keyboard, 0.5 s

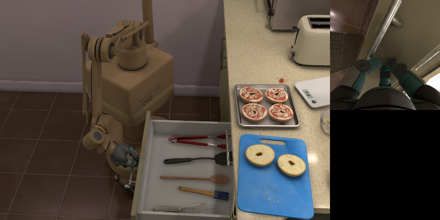R -173 1411 1194, 77 64 -5, 64 -77 -5, 10, tips 0 -18 120, 12 7 121, -12 7 121. Camera 2094, -2 68 74, 100 3 0

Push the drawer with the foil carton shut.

> d119 r1 s8 z6 index 1 1 1 middle -4 2 1
